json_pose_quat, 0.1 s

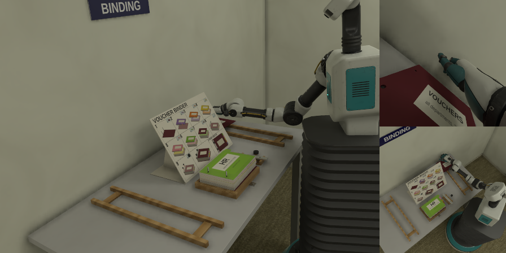R 675 -452 32, 55 -10 -83, 81 -15 56, 0, tips 64 96 80, 23 80 105, 5 84 111, -13 78 106, -32 69 91. Base. Camera 335 1292 696, 22 -91 -36, -97 -20 -9
{"arm": {"position": [0.675, -0.452, 0.032], "rotation": [0.227, 0.735, 0.611, 0.187], "gripper": 0.000, "thumb": [0.064, 0.096, 0.080], "index": [0.023, 0.080, 0.105], "middle": [0.005, 0.084, 0.111], "ring": [-0.013, 0.078, 0.106], "little": [-0.032, 0.069, 0.091]}, "base": [0.000, 0.000, 0.000]}

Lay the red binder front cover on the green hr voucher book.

{"arm": {"position": [0.676, -0.453, 0.029], "thumb": [0.065, 0.096, 0.080], "little": [-0.031, 0.069, 0.091]}}
